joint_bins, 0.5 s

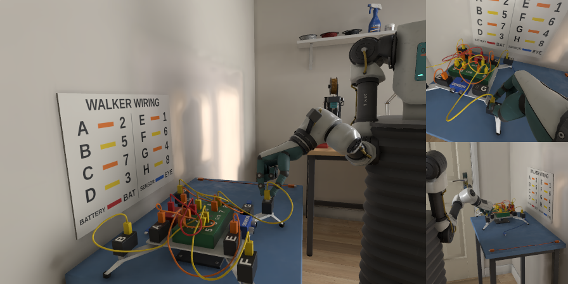R joints 13 -5 100 -36 -70 79, 537 -285 103, 51 10 -85, 32 -94 8, 1, tips 16 35 124, 16 57 126, 7 45 63, -10 43 56, -22 42 51. Torso joints 369. Base. Camera 1060 4 324, -74 -65 -16, -66 75 -4

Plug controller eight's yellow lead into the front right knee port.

128 133 131 142 124 122 0 130 143 118 131 113 118 128 128 128 128 128 128 128 128 128 128 128 128 128
